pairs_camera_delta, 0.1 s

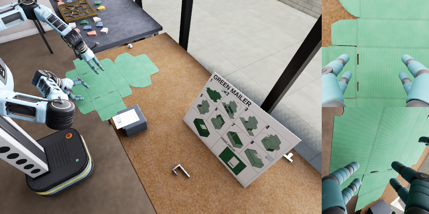R -437 -87 1072, 54 19 82, 46 -88 -10, 58, tips 18 -37 131, 19 37 131, -19 36 131, -19 -36 131. L -398 -257 1179, 25 46 85, 53 68 -52, 95, tips 19 56 131, 19 -56 131, -19 -56 131, -19 56 131. Base. Camera 1629, -1 -61 -79

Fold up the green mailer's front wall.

R: position x=-26 y=+12 z=+8 rotation rx=+6.8 ry=+3.8 rz=+11.2 grip=+1 thumb thumb_x=+0 thumb_y=+0 thumb_z=+0 index index_x=+0 index_y=+0 index_z=+0 middle middle_x=+0 middle_y=+0 middle_z=+0 ring ring_x=+0 ring_y=+0 ring_z=+0 | L: position x=+23 y=+26 z=+13 rotation rx=+0.3 ry=+1.5 rz=+0.0 grip=+1 thumb thumb_x=+0 thumb_y=+0 thumb_z=+0 index index_x=+0 index_y=+0 index_z=+0 middle middle_x=+0 middle_y=+0 middle_z=+0 ring ring_x=+0 ring_y=+0 ring_z=+0 | base forward=+0 left=+0 turn_left=+0.0
